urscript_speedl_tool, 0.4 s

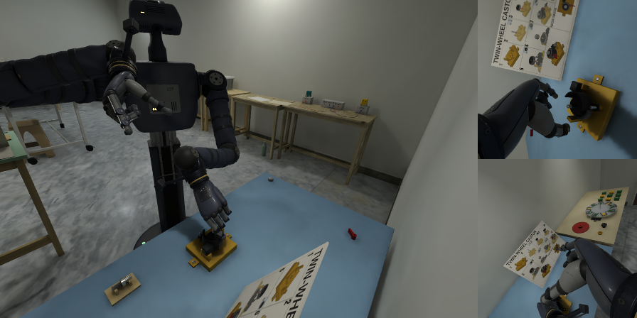R -186 134 447, 76 60 -26, -40 11 -91, 72, tips 15 -12 123, 15 106 124, 6 43 75, -10 40 66, -22 39 60. L -37 458 481, 40 91 14, -35 1 94, 41, tips 15 -8 124, 15 -85 125, 7 -44 74, -10 -41 65, -21 -39 60. Base. Camera 549, 2 44 90, 100 -5 0

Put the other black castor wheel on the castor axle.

speedl(in_tool([0.000, 0.000, 0.000, 0.00, 0.00, 0.00]), a=5) # right
rq_move(65) # right
set_thumb([0.000, 0.000, 0.000]) # right
set_index([0.000, 0.000, 0.000]) # right
set_middle([0.000, 0.000, 0.000]) # right
set_ring([0.000, 0.000, 0.000]) # right
set_little([0.000, 0.000, 0.000]) # right
speedl(in_tool([-0.198, 0.068, 0.047, 0.01, -0.12, 0.04]), a=5) # left
rq_move(146) # left
set_thumb([0.000, 0.000, 0.000]) # left
set_index([0.000, 0.000, 0.000]) # left
set_middle([0.000, 0.000, 0.000]) # left
set_ring([0.000, 0.000, 0.000]) # left
set_little([0.000, 0.000, 0.000]) # left
set_base([0.000, 0.000, 0.000])
